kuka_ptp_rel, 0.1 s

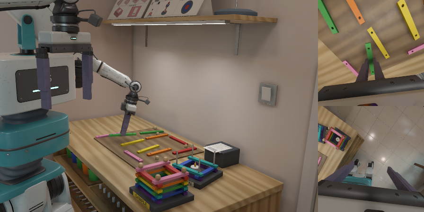R joints 137 31 -99 101 -48 98 -110, 356 -110 405, 0 0 -100, 0 -100 0, 128. L joints 78 134 -108 99 -84 76 5, 6 614 56, -18 -16 -97, 68 -73 0, 17. Torso joints 385. Base. Camera 925 -667 572, -47 85 -23, 87 49 3

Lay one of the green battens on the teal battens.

L: PTP_REL {A1 -0.31, A2 -1.87, A3 2.52, A4 1.22, A5 0.82, A6 1.77, A7 4.49}
L: GRIP(0.0)
